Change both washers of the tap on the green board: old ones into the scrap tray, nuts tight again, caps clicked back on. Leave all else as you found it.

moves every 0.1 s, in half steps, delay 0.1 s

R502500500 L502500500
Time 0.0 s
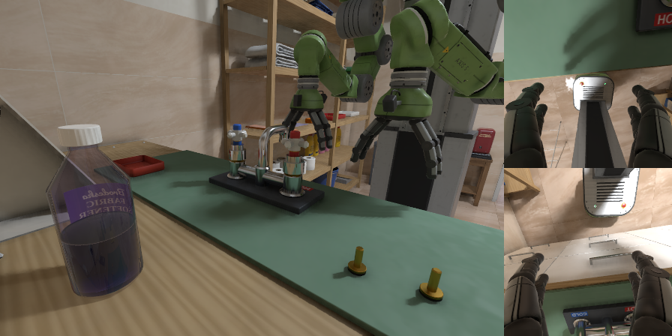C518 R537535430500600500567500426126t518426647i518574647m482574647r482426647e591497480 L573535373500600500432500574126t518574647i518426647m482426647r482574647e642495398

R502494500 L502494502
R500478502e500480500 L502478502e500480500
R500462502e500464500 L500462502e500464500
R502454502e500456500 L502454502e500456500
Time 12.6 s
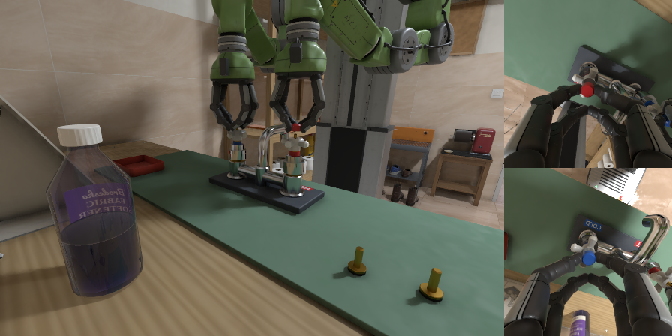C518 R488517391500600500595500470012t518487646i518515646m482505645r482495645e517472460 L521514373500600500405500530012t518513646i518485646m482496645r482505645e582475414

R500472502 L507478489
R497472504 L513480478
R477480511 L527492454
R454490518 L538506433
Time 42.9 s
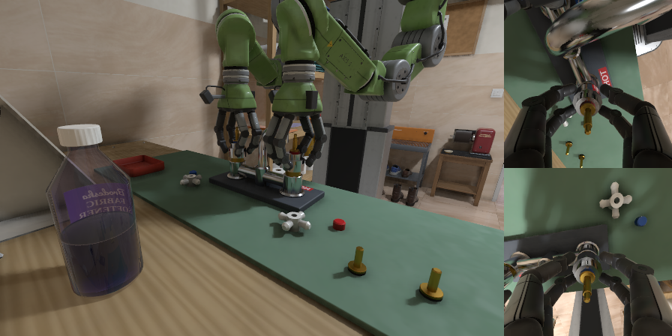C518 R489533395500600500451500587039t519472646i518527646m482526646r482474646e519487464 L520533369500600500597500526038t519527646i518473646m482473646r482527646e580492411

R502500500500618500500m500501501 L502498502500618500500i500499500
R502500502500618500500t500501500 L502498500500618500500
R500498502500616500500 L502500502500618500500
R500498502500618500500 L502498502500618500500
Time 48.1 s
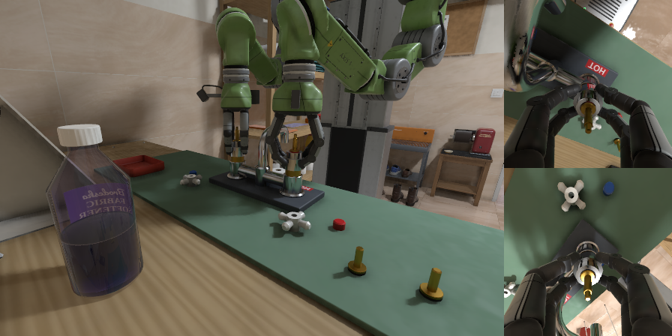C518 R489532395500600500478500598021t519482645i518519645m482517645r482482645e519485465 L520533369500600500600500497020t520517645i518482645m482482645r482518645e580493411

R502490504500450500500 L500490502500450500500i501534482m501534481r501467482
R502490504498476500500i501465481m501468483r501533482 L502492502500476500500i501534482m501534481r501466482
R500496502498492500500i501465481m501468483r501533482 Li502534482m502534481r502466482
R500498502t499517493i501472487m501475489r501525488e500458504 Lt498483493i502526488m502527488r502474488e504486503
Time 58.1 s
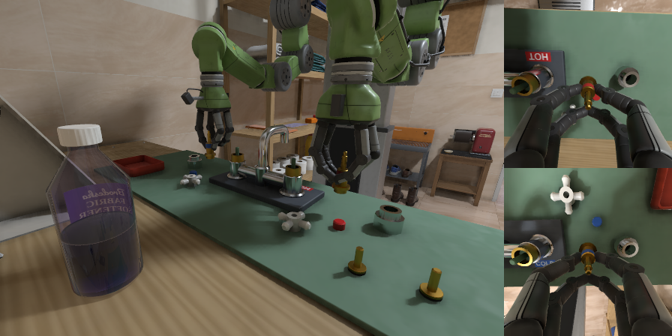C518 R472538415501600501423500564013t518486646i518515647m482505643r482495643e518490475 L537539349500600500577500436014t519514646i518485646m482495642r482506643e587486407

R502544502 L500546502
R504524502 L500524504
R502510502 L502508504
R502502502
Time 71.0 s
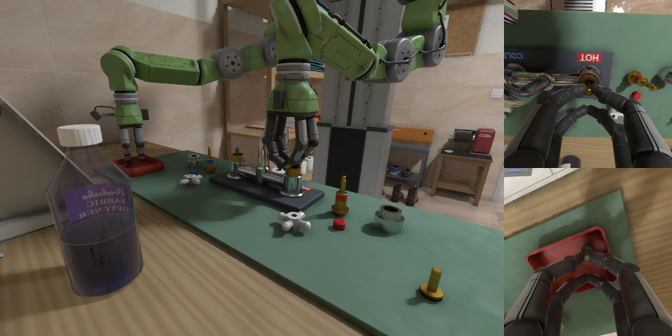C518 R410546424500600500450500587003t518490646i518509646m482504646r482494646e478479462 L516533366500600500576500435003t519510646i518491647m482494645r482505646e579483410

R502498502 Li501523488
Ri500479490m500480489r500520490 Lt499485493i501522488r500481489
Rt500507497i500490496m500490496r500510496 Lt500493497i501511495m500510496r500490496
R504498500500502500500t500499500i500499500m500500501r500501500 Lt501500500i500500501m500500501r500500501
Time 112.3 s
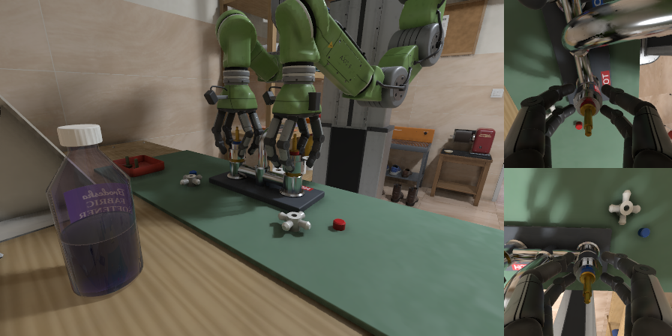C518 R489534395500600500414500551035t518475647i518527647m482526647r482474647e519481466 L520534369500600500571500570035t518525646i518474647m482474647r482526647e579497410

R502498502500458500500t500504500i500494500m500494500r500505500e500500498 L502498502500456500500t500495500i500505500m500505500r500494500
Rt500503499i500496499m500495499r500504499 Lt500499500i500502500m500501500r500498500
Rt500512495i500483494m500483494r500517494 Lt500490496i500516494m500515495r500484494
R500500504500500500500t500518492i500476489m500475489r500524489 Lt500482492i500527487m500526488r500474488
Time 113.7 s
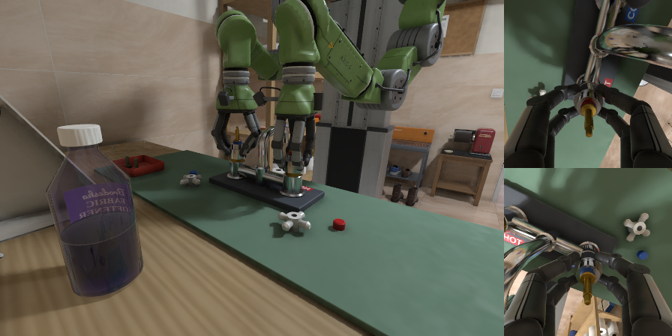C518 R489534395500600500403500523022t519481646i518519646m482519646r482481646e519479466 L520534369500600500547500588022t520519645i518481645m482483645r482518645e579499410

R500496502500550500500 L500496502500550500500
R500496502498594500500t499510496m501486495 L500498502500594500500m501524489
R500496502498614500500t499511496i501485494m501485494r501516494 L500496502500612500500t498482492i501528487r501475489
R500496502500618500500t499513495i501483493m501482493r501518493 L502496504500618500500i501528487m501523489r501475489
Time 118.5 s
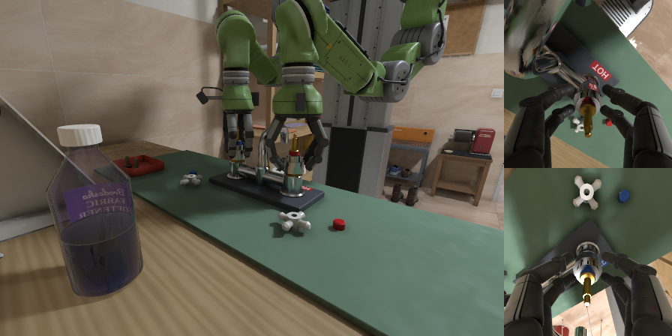C518 R489534395500600500455500589040t519472647i518528646m482528646r482472646e519484465 L520534369501600500598499521040t519528646i518472646m482472647r482528646e580495411

R502498502500382500500t500508500i500492500m500492500r500508500 L502500502498382500500t500493501i500508501m500509500r500493501
R500498502500390500500t500503500i500498500m500498500r500502500 L500498500498390500500t500494500i500505500m500505499r500495500
R502498502500432500500t500508498i500488497m500488497r500512497 L500498502500432502500t500492498i500513497m500513497r500488497
R502498502500478500500t500517493i500475490m500475490r500525490 Lt500483493i500525490m500525490r500475490
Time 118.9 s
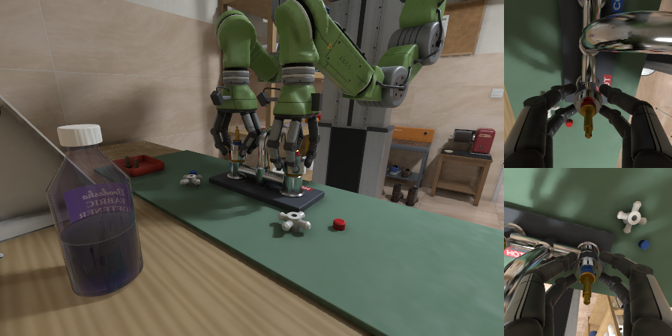C518 R489533395500600500404500527030t519477647i518524646m482523646r482476646e519480466 L519534369500600500550500586030t519522647i518477647m482478646r482523647e579498410

Rt500524489i500467484m500466484r500534484 L502498502500498500500t500476490i500533484m500533484r500466484
Rt499519492i500474489m500473488r500527488 Lr500469485
Rt499515494i500477490m500476490r500524490
Lt499477489i500533482m500532482r500467483
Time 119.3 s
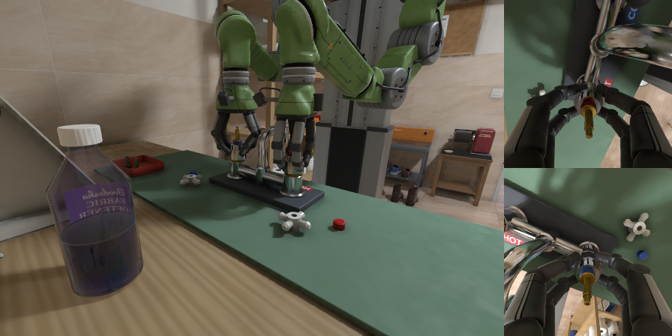C518 R489534395500600500403500524020t520482645i518518645m482518645r482481645e519480466 L520534369500600500547500588021t520518645i518481645m482483645r482518645e579498410

Lt498476488i500535481m500534481r500466481
hold
hold
hold
R500498502498546500500 L500496502500546500500
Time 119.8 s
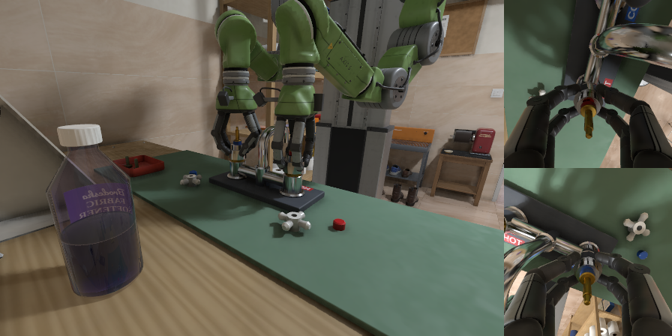C518 R489534395500600500403500524020t520482645i518518645m482518645r482481645e519480466 L520534369500600500547500588021t520518645i518482645m482483645r482518645e579498410

R500498502498592500500 L500496502500592500500
R502498502500608500500t498516493i500475489m500475488r500527488 L500496502500608500500
R502498502500608500500t498519492i500472487m500471486r500530486 L500496502500608500500
R500498502500610500500t498522490i501468484m501468483r501533483 L502496504500610500500
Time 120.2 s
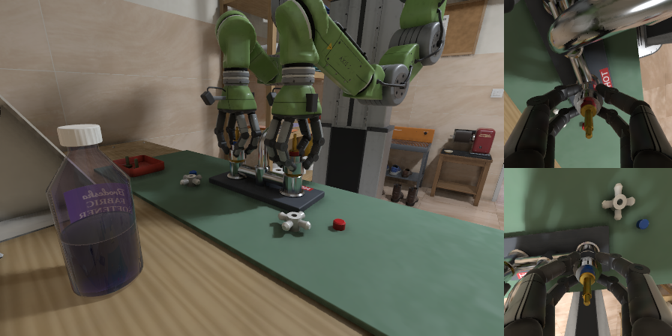C518 R489534395500600500446500584020t519482645i518518645m482518645r482481645e519484465 L519534369500600500595500532021t520518645i518482645m482483645r482518645e580495411

R500498502500610500500t499523489i501467483m501466482r501535482 L502496504500610500500
R500498502500610502500 L502496502500610500500
R500498502500610502500r501534482 L502496502500610500500
R500498502500610500500 L502496502500610500500
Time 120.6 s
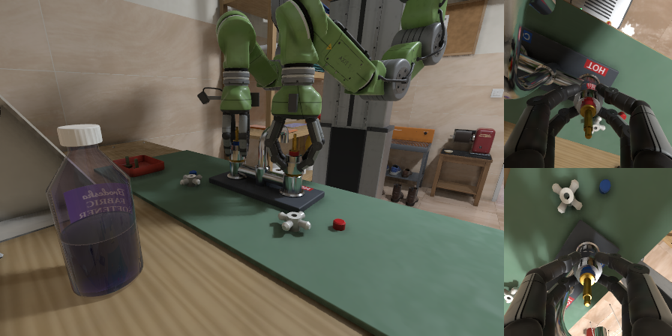C518 R489534395500600500516500599019t520483645i518518645m482518645r482481645e519487465 L519534369500600500591500459021t520518645i518481645m482483645r482518645e580493411

R500498502500610500500 L502496502500608500500
R500498502500610502500 L502496502500610500500
R500498502500608502500 L502496502500610500500t498477489i501535481m501534481r501467482
R500498502500608500500 L502494502500608500500
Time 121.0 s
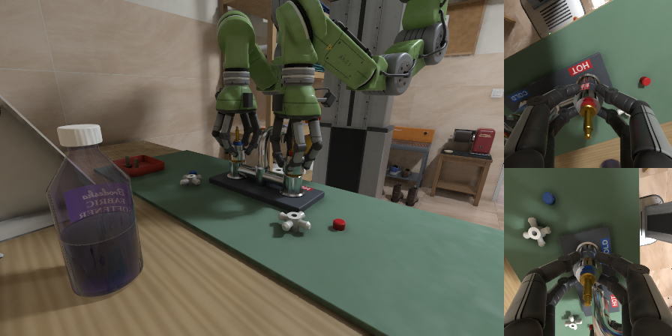C518 R489534395500600500589500545019t520483645i518518645m482518645r482481645e519492464 L519534369500600500521500402021t520518645i518481645m482483645r482518645e581489412

R500498502500610500500 L502494502500608500500
R500498502500610500500 L502496500500610500500
R500498502500606502500 L502494500498606500500
R500496502500588502500t498521490i501467482m501466482r501534482 L502494500498586500500
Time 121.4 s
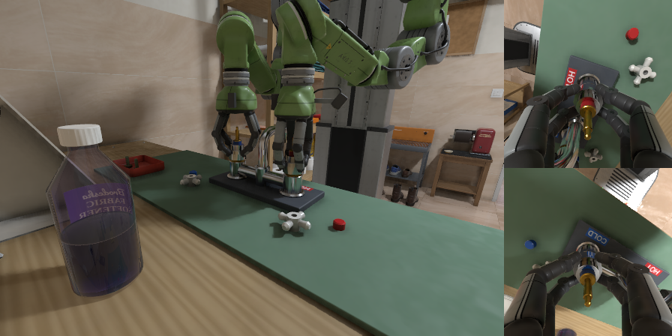C518 R489534395500600500594500465019t520483645i518518645m482518645r482481645e518495463 L519534369500600500443500418020t520518645i518482645m482483645r482518645e582486412

R500498504500566500500 L502494500500566500500i501535481m501534481r501466482
R500498504500556500500i501467482m501466482r501534482 L502494500500558500500i501535481m501534481r501467482
R500498504500554500500i501467482m501466481r501534482 L502496500498554500500i501535481m501534481r501466482
R500498504500554500500i501467482m501466481r501534482 L502496500498554500500i501535481m501534481r501467483
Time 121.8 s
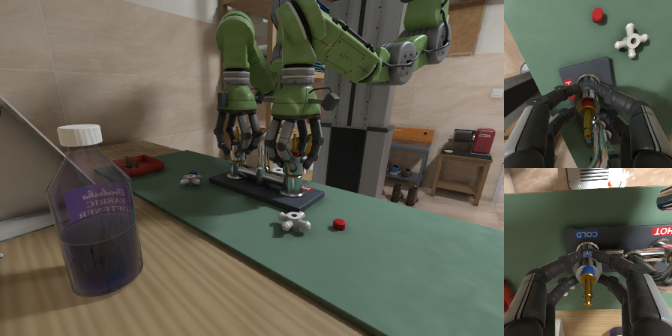C518 R489534395500600500572500430019t520483645i518518645m482518645r482482645e518497462 L520534369500600500414501448020t520518645i518482645m482483645r482518645e582484413

R500498502500554500500i501467482m501466481r501534482 L502494500500552500500i501535481m501534481r501467483
R500498502500542500500t498521490i501467482m501466481r501534482e498504496 L502494500500540500500i502535481m502534481r502467482e500468500
R502498502500498500500i502467482m502466482r502534482 L502498502500498500500i502535481m502533481r502466482e498498498
Ri502467482m502466482r502534482 Li502535480m502533481r502466482e496516497
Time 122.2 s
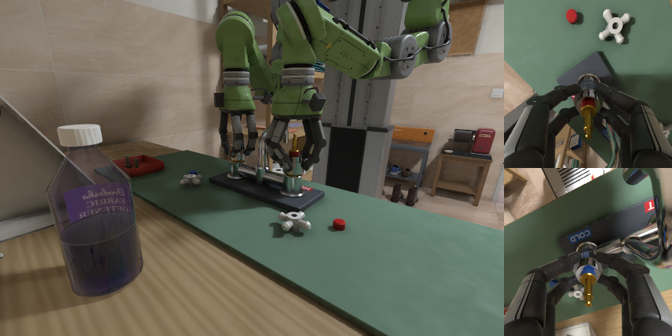C518 R489534395500600500548500412019t520483645i518518645m482518645r482482645e518498462 L520534369501600500403501475020t521517645i518482645m482484645r482518645e582480413

Ri502467482m502466482r502534482 Li502535481m502533481r502467482
Ri502467482m502467482r502534482 Li502535481m502533481r502467482
Ri502467482m502467482r502534482 Li502535481m502533481r502467482
Ri502467482m502467482r502534482 Li502535481m502533481r502467482
R502498502500510500500i502467482m502467482r502534482 L502498502500510500500i502535481m502533481r502467482
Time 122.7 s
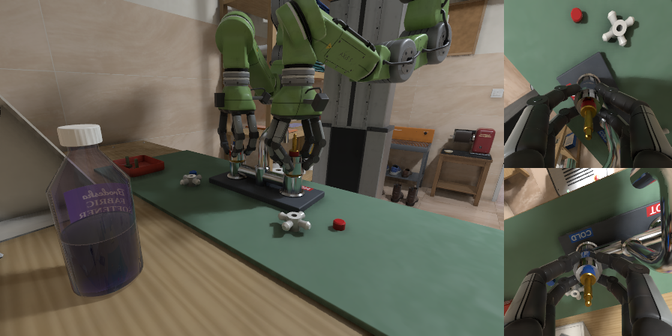C518 R489534395500600500553500415019t520483645i518518645m482518645r482482645e518498462 L520534369501600500405501470020t521518645i518482645m482484645r482518645e582483413

R502498502500522500500i502467482m502467482r502534482e500496498 L502498502500522500500i502535481m502533481r502467483
R500498502500528500500i502467482m502467482r502534482 L502498502500528500500i502535481m502533481r502467483
R500498502500528500500i502467482m502466482r502534482 L500498502500528500500i502535481m502533481r502466482
R502498502500520500500i502467482m502466482r502534482 L500498500500520500500t496478489i503535481m503532481r503466482
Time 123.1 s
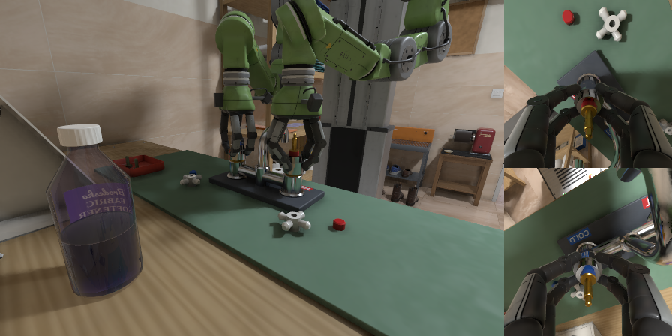C518 R489534395500600500539500408019t520483645i518518645m482518645r482482645e518498462 L520535369501600501401501486020t521517645i518481645m482485645r482518645e582481413

Ri502467482m502466482r502534482 Li503535481m503532481r503466482
Ri502467482m502466482r502534482 Li503535481m503532481r503466482
Ri502467482m502466482r502534482 Li503535481m503532481r503466482
Rt499520491i502469484m502469484r502531484 Lt497479490i503532484m503529484r503469485
Rt499509496i501485494m501485494r501515494 L502498500498504500500t498491496i501516494m501514494r501485494
R502498502500504500500t500499500i500500501m500500501r500500501 L500498500498502500500t500501500i500500501m500500501r500500501
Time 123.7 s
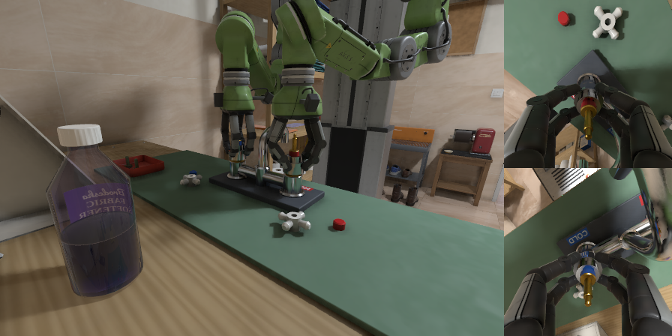C518 R489534395500600500537500407020t520482645i518518645m482518645r482481645e518498462 L520534369501600501401501488021t522517645i518481645m482485645r482518645e582481413

R502498502500502500500i500501500m500501500r500499500 Li500499500m500499500r500501500
Rt500499500i500502500m500501500r500499500 Lt500502500i500499500m500499500r500501500
R500500502t500499499i500502499m500501499r500499499 Lt499502500i500500499m500499499r500501499
Rt500497500i500503500m500502500r500497500 L502500502t499504500i500498500m500498500r500503500
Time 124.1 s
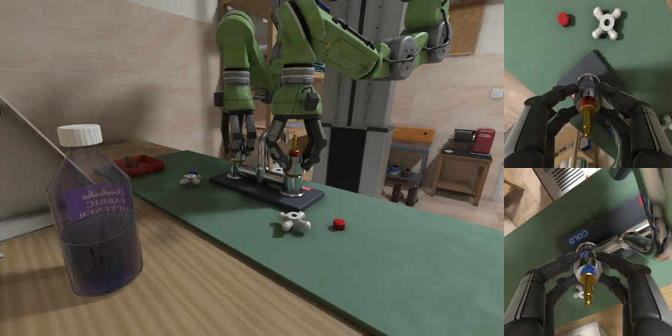C518 R489534395500600500536500407025t520480645i518521645m482521646r482478646e518498462 L520534369501600500401501488027t522520645i518478646m482481646r482521646e582481413

Rt499494500i500506500m500505500r500495500 Lt499507501i500495500m500492500r500506501
Rt499493501i500507501m500507501r500494501 Lt498508501i500494500m500490500r500508501
Rt499496501i500505501m500505501r500496501 Lt498505501i500496501m500491501r500505501
Ri500502501 Lt498501500m500496500r500502500
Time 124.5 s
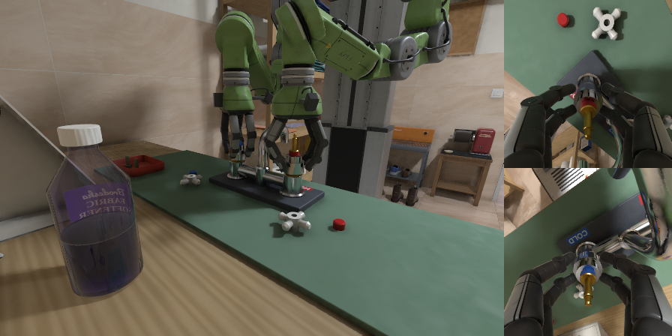C518 R489534395500600500536500407039t519473646i518528646m482527646r482473646e518498462 L520534369501600500401501489040t520528646i518473646m482472646r482527646e582481413

R502486502500496500500 L502486502500508502500t499499500m500500501
R502468502500488500500 L502468502500518502500
R502442502500484500500t500499500 L502440502500524500500
R502416502500484500500 L502412502500526500500
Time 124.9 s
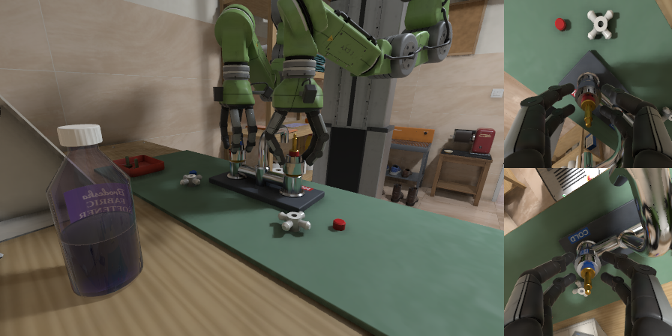C518 R489527395500600500543500410039t519473646i518528646m482528646r482473647e517493461 L520527369500600500400500500039t519527646i518472647m482472647r482527646e582478413

R496414502500484500500 L500412498500526500500
R490432499500484500500e496458497 L501434490500526498500e482472486
R463460490500484500500e495478495 L495462460500528498500e474486471
R431488482502484500500 L489490427500528500500
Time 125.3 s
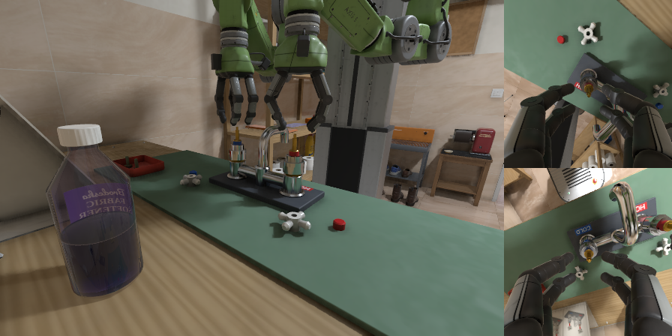C518 R486513394499600499554499416040t519472646i518528646m482528646r482473647e516479460 L519513365500600500402500521039t519527646i518472647m482472647r482527646e579471409

R411510477502484500500 L487512407500526500500
R404526475500482500500 L488524399500526500500
R417550482500482500500 L491548412498526502500
R440572489498484502500 L496572436498526502500
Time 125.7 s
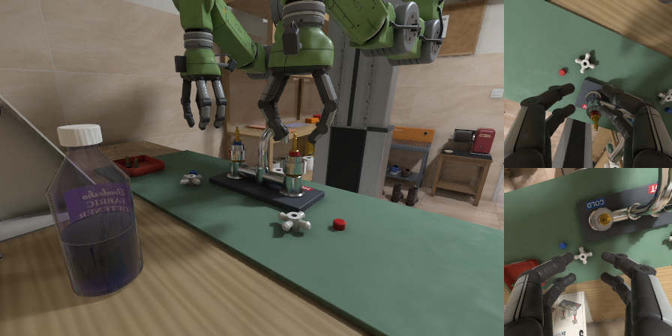C518 R466520389501600501564500423040t519472646i518528646m482528646r482473647e505480451 L516519344501600501409500540039t519527646i518472647m482472647r482527646e572469397

R468588498496484502500 L500590466498526502500
R490596503496484502500 L503598488496526502500
R500582504496484502500 L504586500496526502500
R502556502498484502500 L502560502498526502500
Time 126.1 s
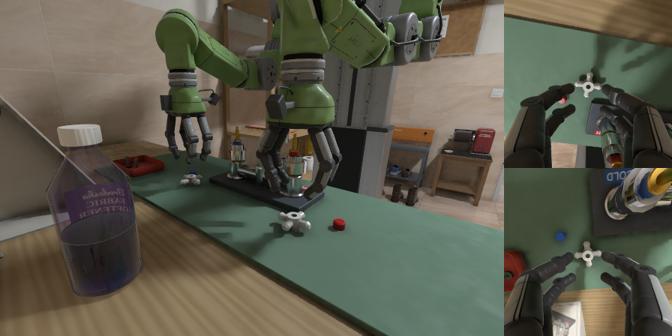C518 R461537388501600501572500431040t519472646i518528646m482528646r482473647e503487451 L516537339501600501417501556039t519527646i518472647m482472647r482527646e571474394

R502530502498490502500 L500532502498518502500
L500512502
R500500502
hold
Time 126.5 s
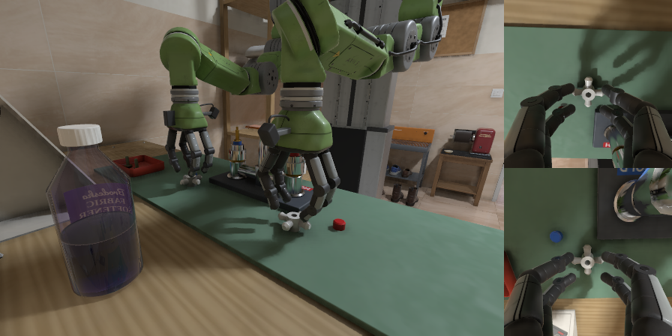C518 R461543388500600500576500435040t519472646i518528646m482528646r482473647e504490452 L516543339500600500424500564039t519527646i518472647m482472647r482527646e571478394

hold
hold
R502500502
L504500500
R502500502
